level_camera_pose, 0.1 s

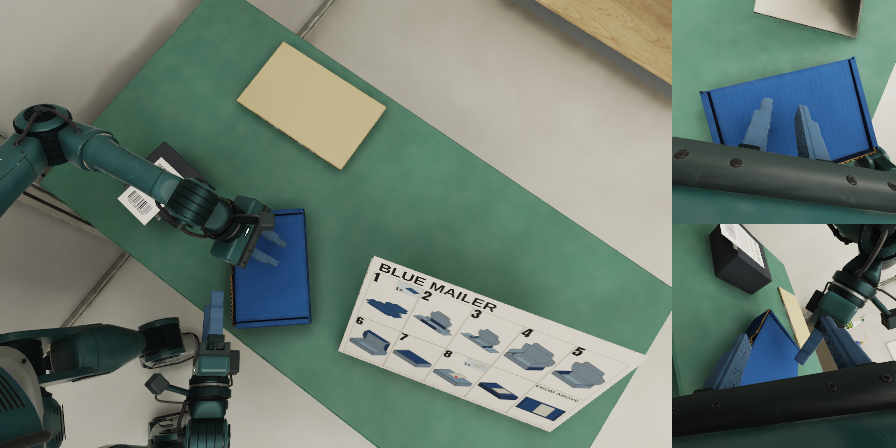R -208 917 61, -5 21 98, 33 -92 21, 78. L -111 955 161, 50 84 -21, -38 -1 -93, 26. Base. Camera 1058, 0 98 22, 100 0 0
R448729265495521598533408521078 L472739290550584479462499407026 B500500500

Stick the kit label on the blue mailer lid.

R437727274484523596536411527080 L472735292550584479464499407026
